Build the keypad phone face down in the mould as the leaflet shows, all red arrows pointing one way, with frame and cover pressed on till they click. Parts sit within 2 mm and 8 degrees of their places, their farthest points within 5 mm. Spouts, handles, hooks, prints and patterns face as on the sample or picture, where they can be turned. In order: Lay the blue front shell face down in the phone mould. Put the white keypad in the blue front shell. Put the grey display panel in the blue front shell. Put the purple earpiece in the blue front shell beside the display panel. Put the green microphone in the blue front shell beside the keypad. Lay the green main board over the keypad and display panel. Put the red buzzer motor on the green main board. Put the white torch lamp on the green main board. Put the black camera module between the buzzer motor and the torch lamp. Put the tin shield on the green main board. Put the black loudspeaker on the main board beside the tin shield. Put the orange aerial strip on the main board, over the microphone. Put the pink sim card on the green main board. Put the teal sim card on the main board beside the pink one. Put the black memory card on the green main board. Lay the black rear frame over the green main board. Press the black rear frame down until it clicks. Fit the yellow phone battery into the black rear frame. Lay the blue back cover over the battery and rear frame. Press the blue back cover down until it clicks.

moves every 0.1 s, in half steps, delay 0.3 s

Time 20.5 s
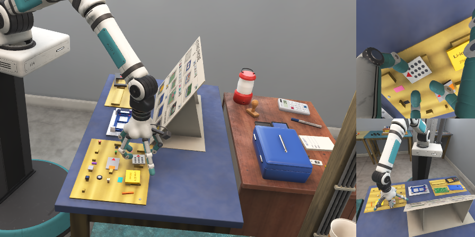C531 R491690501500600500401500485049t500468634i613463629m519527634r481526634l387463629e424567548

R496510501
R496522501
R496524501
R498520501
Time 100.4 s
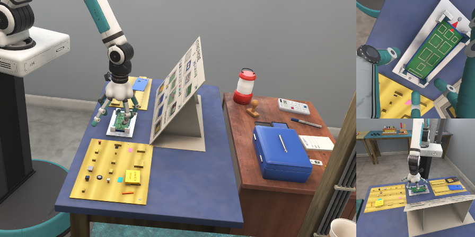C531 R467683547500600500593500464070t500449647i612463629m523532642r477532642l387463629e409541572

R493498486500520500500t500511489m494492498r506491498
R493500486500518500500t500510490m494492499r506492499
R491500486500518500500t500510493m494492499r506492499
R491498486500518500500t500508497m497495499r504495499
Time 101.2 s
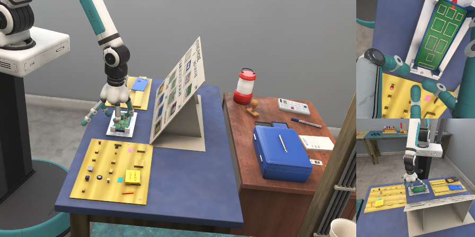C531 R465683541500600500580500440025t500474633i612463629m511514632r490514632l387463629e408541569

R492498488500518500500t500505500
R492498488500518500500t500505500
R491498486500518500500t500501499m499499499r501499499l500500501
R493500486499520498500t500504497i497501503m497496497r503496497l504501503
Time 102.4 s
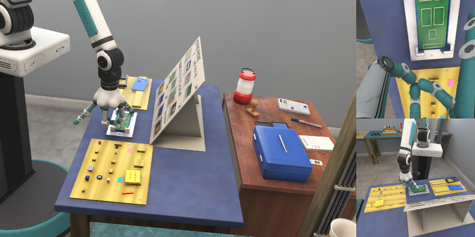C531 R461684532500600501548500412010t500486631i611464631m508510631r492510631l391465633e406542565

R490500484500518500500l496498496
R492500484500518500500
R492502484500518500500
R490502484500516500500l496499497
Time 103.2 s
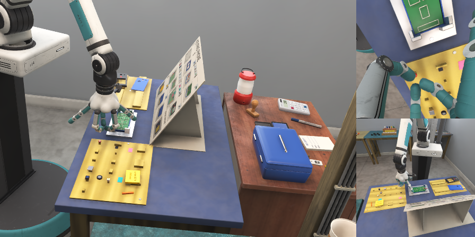C531 R458685526500600500523500403013t500485632i613464629m509511632r491512632l388464630e405543562

R493508486500510500500l500500501
R492508488500510500500l501500501
R492510490l500500501
R496510493500504500500
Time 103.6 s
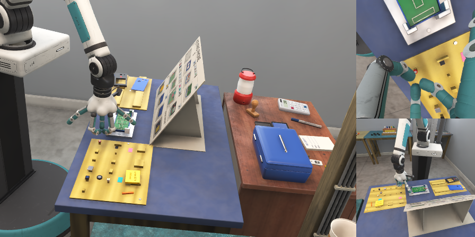C531 R457686523500600500515500401013t500485632i613464629m509511632r491512632l387463629e405544560

R496508495500504500500
R497506497
R497506499
R498506501
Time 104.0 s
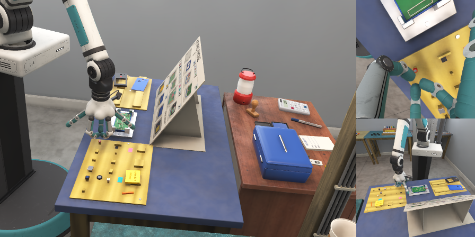C531 R456688521500600500511500401013t500485632i613464629m509511632r491512632l387463629e406545558

hold
hold
hold
R498510501
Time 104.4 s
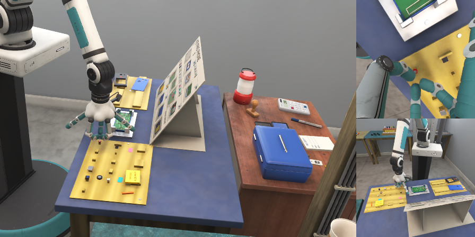C531 R456690521500600500510500401013t500485632i613464629m509511632r491512632l387463629e407546558

R496522501
R498526501
R498520501
R498512501
R498502501
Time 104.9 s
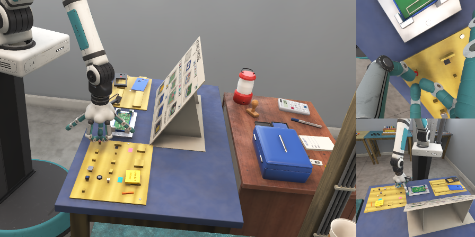C531 R456692521500600500510500401013t500485632i613464629m509511632r491512632l387463629e408547557

hold
Rt500501500m499499500r501499500
Rt500504500m497497500r503496500
Rm497496500
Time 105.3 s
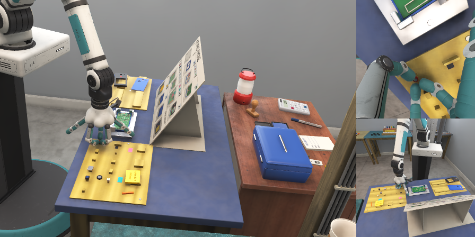C531 R455695521500600500510500401013t500485632i613464629m509511632r491512632l387463629e410549556

Rt500504500m497496500r503496500
Rt500504501m497496500r503496500
Rt500504500m496496500r504496500
Rt500501499i499500500m498499498r502499498
Rt500501497i496501503r502499497l502501502
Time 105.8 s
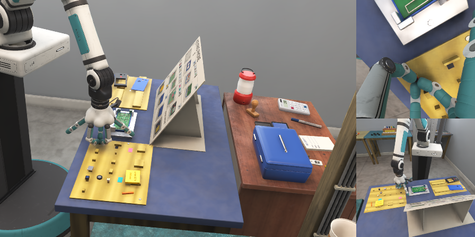C531 R455695521500600500510500401005t500490632i613464629m507508633r493508633l387463629e410549556

Ri494502505l503501503
Ri497501503l504501503
Ri497501503
Ri496501503l503501502
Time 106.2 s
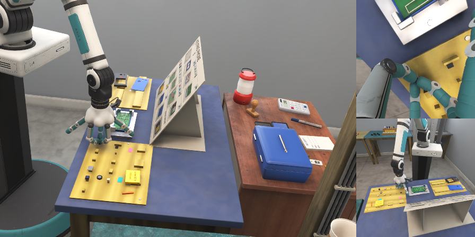C531 R455695521500600500510500401004t500490633i611464631m507507633r493508633l388464630e410549556

Ri496501503l504501503
R498496501
R499482504l503501503
R502468512500502500500
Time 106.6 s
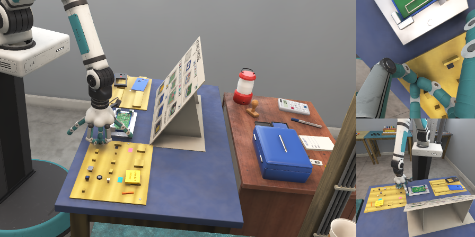C531 R455695521500600500510500401004t500490632i607465634m507507633r493508633l392465633e410549556

R507464540500510500500
R513470569500518500500i499500501l500500499
R518480589500524500500l498500499
R521492597500530500500l500500499
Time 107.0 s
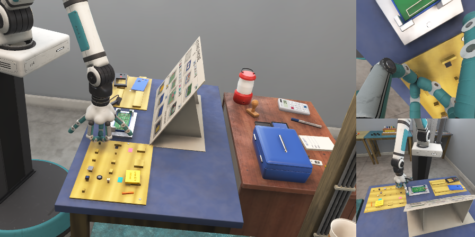C531 R456692522500600500510500400004t500490632i604466636m507507633r493508633l395466636e408546557

R522498600500534500500l501500501
R521498598501536497500
R521500597501534497500
R519502593502530499500
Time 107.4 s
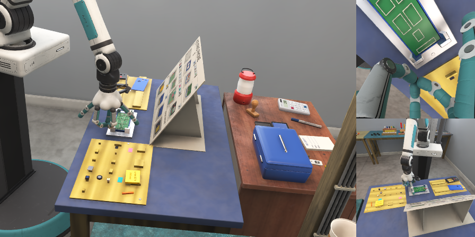C531 R460688542500600499489499401004t500490632i604466637m507507633r493508633l396466636e408542570

R517508581502524499500l499500499
R513514563500518500500
R507520540l499500499
R503522520502504499500l501500500
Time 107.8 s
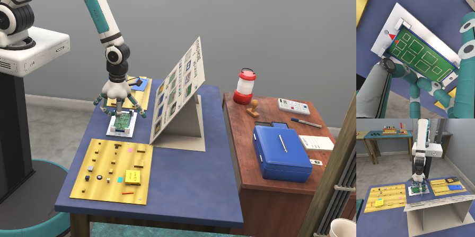C531 R465688563500600499466500406004t500490632i604466637m507507633r493508633l396466637e411541579

R498514507
hold
hold
hold
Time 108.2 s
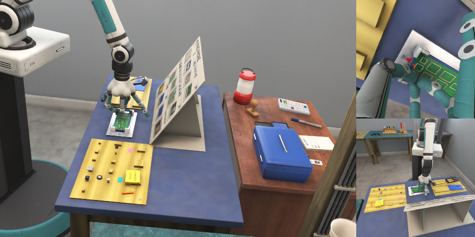C531 R467693571500600500460500408004t500490632i604466637m507507633r493508633l397466637e415543581

R499500498
R497502499501500502500
R497504499
R497506499
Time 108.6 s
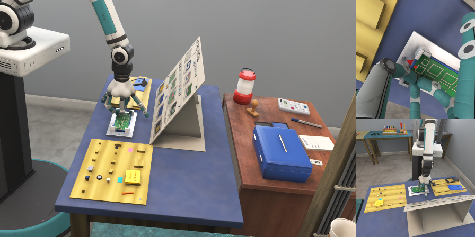C531 R467693571500600500460500408004t500490632i604466637m507507633r493508633l397466637e415544581

hold
hold
Rt500501500
hold
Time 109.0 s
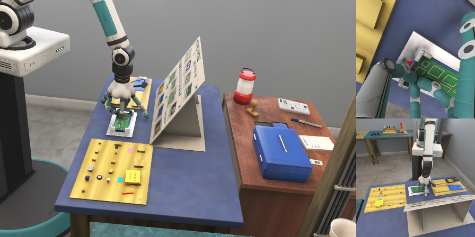C531 R467694571499600500460500408004t500490632i604466637m507507633r493508633l397466637e416544581

Rr502499499
Rm499500500r501500500
Rt500500499m500501500r500501500
Rt500499500m501501500
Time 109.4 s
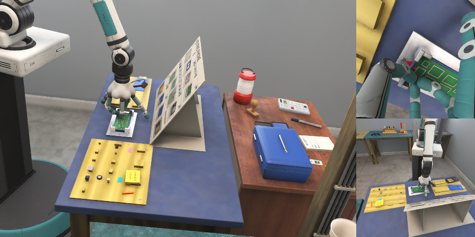C531 R467694571499600500460500408004t500490632i604466637m507507633r493508633l397466637e416544581

Rt500498500r499501500
Rt500498500m501501500r499501500
Rt500497500m501502500r498502500
Rm501502500
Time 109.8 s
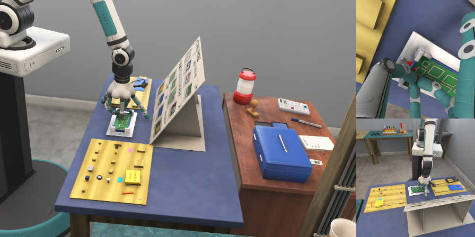C531 R467694571499600500460500408007t500488632i604466637m508508633r492509633l397466637e416544581

Rt500498500
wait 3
R499482490500498500500
R500466475500496500500
R501468442500490500500i503499498m500501500r500501500l497499498
R503482410500482500500i506498495m500502500l494498496
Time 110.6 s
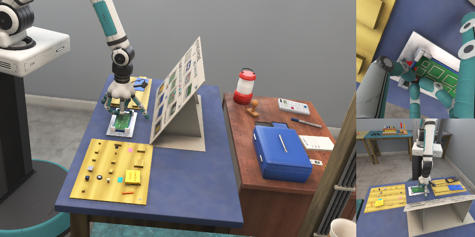C531 R467694571499600500460500408011t500486632i603466637m509510633r491510633l397466637e415544581

R503492391500476500500i506498495l493498495
R503498387500472500500t500499501i505499495r500501500l494499495
R503498387500468500500i504499496
R503498387500464500500l498499498
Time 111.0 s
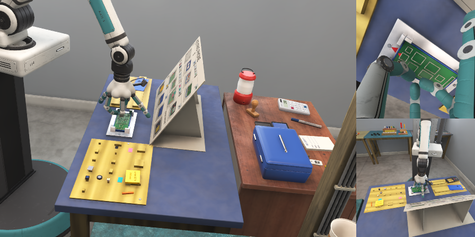C531 R468689556499600500469500405012t500486632i607465634m509511633r491511633l392465634e412543573

R503498385497462499500
R503498387497462499500l499499499
R503498387499462498500
R503500387500462500500i501500500
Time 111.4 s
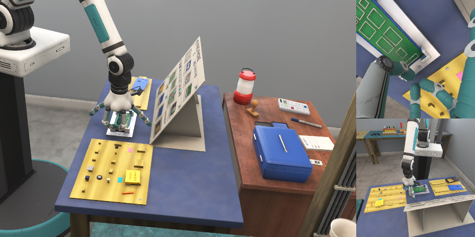C531 R469689535499600501490501400014t500485633i612464630m509512633r491512633l388464630e413547565

R503500387498462501500
R506498388497464499500
R506498388499468498500
R505498391499470498500
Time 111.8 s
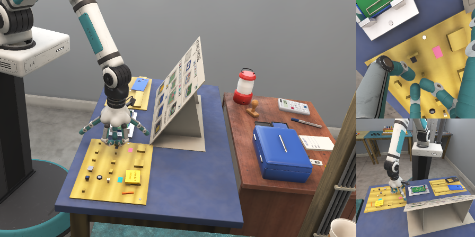C531 R470689507500600501522501402014t500485633i613463629m509512633r491512633l388463629e413555550

R502498402500476500500
R503498416498482501500
R502502438497488499500
R501504460497492499500
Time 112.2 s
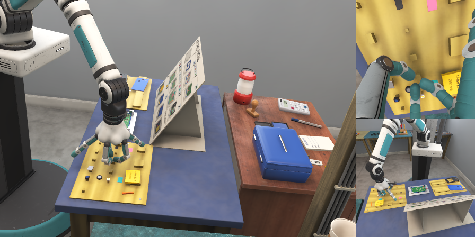C531 R471689483500600501545501411014t500485633i613464629m509512633r491512633l387463629e414565539

R500502481
hold
hold
hold
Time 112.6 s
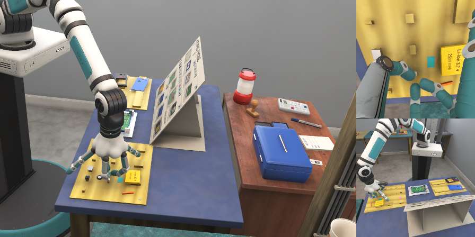C531 R472689471500600500552500415014t500485633i613464629m509512633r491512633l387463629e414571534

hold
hold
R499498504
hold
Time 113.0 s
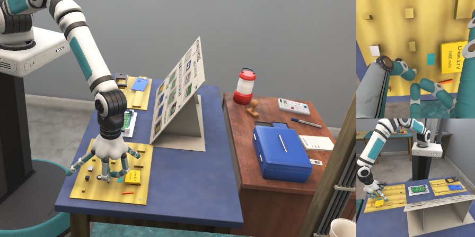C531 R472690471500600500552500414014t500485633i613464629m509512633r491512633l387463629e414571534

hold
hold
R498510501
R496522501500502500500
R496524499
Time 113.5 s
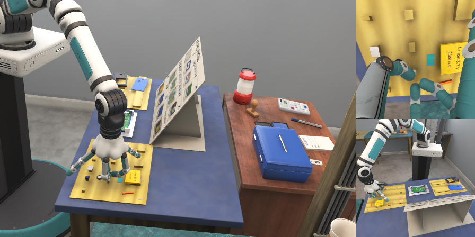C531 R472690471500600500552500414014t500485633i613464629m509512633r491512633l387463629e414571534

R496518499500502500500
R496510501
hold
hold
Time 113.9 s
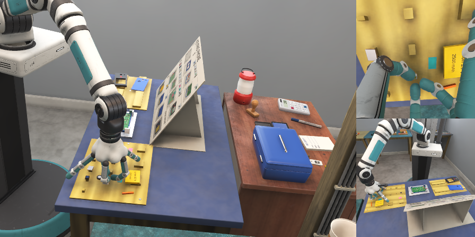C531 R471694471500600500551500414014t500485633i613464629m509512633r491512633l387463629e415574533

Rt500504500m498497500r503497500
Rt500505500m497496500r504496500
Rt500505500m497496500r504496500
Rt500505499m497495499r504495499
Rt500505500m496495500r504494501
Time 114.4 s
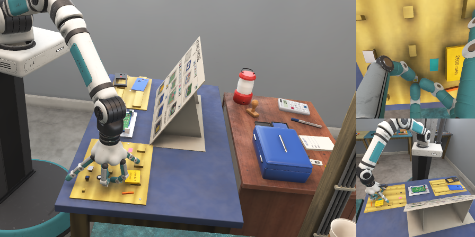C531 R471695471500600500551500414010t500487633i613464629m508511633r492511633l387463629e415574533

Rt500500499r501499498
Rt500503497i499500501m497498497r503498496l502501502
Ri497501503l505502504
Ri496501503l506502505
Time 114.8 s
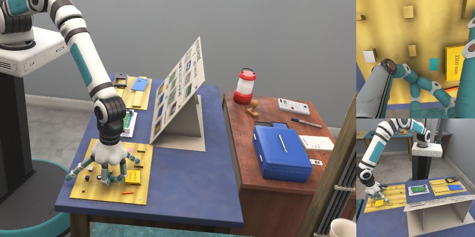C531 R471695471500600500551500414004t500490634i613464629m507508635r494507635l387463629e415574533

Rt500503498i496501503m498499497r503498498l505502505
Ri497501502l504501503
Ri495501504
Rl501500501
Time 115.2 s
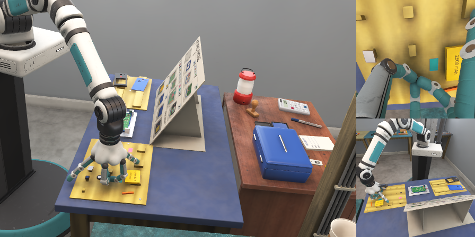C531 R471695471500600500551500414004t500490633i609465632m507507634r493508633l392465633e415574533

R499490504i497501503l501500501
R499472509
R500462530l499500499
R501464563i502500498l499500499
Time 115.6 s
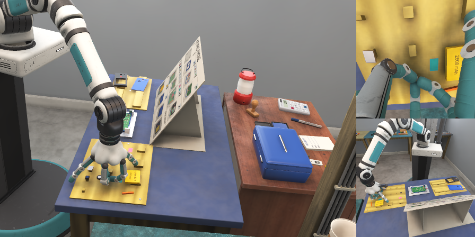C531 R471695471500600500551500414004t500490633i605466636m507507633r493508634l394465636e415574533

R503474590i503499498l500501500
R504486602502500499500i502499499
R503496607i499500501
R503498607i500500499
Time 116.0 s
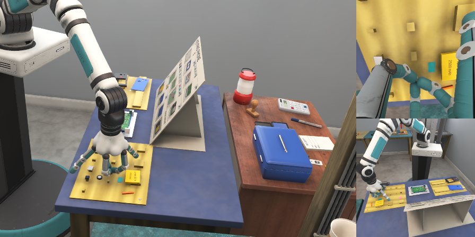C531 R471689478500600500551500414004t500490633i604466637m507507633r493508634l395466636e414567538

R502498605
R502498605502502499500
R502498605
R502498605
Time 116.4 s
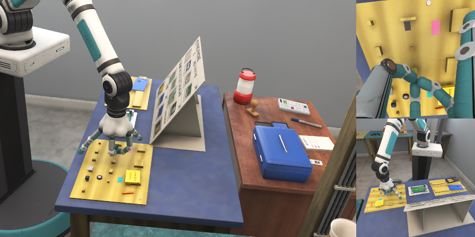C531 R473687503500600500551500414004t500490633i605466636m507507633r493508634l396467636e414555551

R502498605
R503498607502500499500
R502498605
R500498606
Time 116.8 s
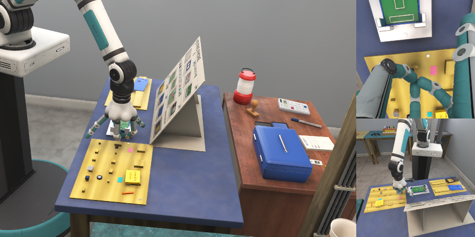C531 R474687523501600500550500413004t500490633i603466638m507507633r493508634l396467636e414550559

R500500606502500499500
R502500603
R503504594
R502510580
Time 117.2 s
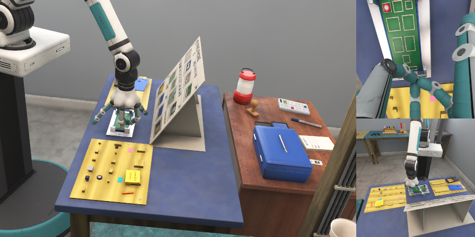C531 R474687549501600501550500413004t500490633i603467638m507507633r493508634l396467636e414545573

R501518559
R499522534
R496518514
R497508503501500497500
